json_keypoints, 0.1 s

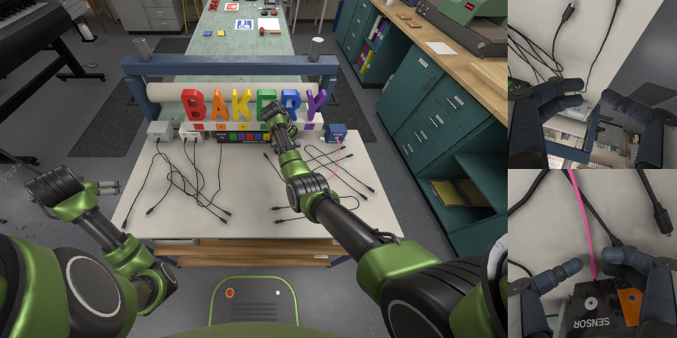R 707 -143 14, 6 0 -100, 11 99 1, 22, tips 0 -20 129, 12 19 130, -12 19 131. L 424 488 132, 48 -12 -87, -10 98 -19, 21, tips 0 20 130, 12 -18 131, -12 -18 131. Base. Head 0 55. Camera 106 1 717, 57 0 -82, 0 -100 0
{"right": {"points": [699.7, -143.0, 133.8, 705.0, -164.3, 13.9, 709.4, -122.2, 14.1], "thumb": [0.0, -20.4, 129.4], "index": [11.5, 19.0, 130.3], "middle": [-11.5, 19.1, 130.9]}, "left": {"points": [366.2, 502.1, 235.6, 422.2, 507.9, 127.7, 426.4, 468.2, 135.4], "thumb": [0.0, 19.6, 129.5], "index": [11.5, -18.2, 130.7], "middle": [-11.5, -18.1, 130.8]}, "base": [0.0, 0.0, 0.000], "head": [-0.001, 0.960]}

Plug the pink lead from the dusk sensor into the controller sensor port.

{"right": {"points": [699.6, -143.1, 121.7, 704.9, -162.4, 1.8, 709.0, -124.4, 2.0], "thumb": [0.0, -18.0, 128.8], "index": [11.5, 17.3, 130.3], "middle": [-11.5, 16.7, 130.4]}, "left": {"points": [366.1, 502.1, 235.6, 422.2, 507.9, 127.8, 426.3, 468.3, 135.4], "thumb": [0.0, 19.5, 129.6], "index": [11.5, -17.9, 130.6], "middle": [-11.5, -18.8, 130.6]}, "base": [0.1, 0.0, 0.000]}
